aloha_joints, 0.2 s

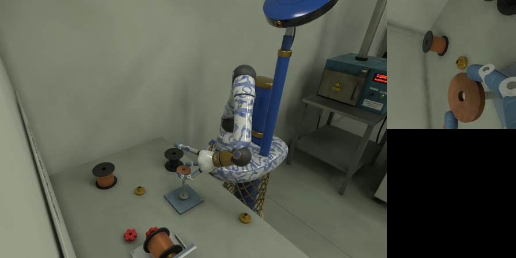R joints -53 24 -6 113 -55 81 -36, 441 112 188, 41 -79 -46, -13 45 -88, 97, tips 0 -90 144, 26 14 150, -44 24 147. Torso joints 522. Base. Camera 888 740 796, -53 -69 -49, -80 61 2
[-0.925, 0.417, -0.103, 1.976, -0.968, 1.417, -0.625, 0.68, 0.000, -0.090, 0.144, 0.026, 0.014, 0.150, -0.044, 0.024, 0.147, 0.522, 0.000, 0.000, 0.000]

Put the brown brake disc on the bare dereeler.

[-0.924, 0.436, -0.102, 1.981, -0.969, 1.403, -0.607, 0.57, 0.000, -0.089, 0.144, 0.018, 0.014, 0.148, -0.035, 0.022, 0.146, 0.522, 0.000, 0.000, 0.000]
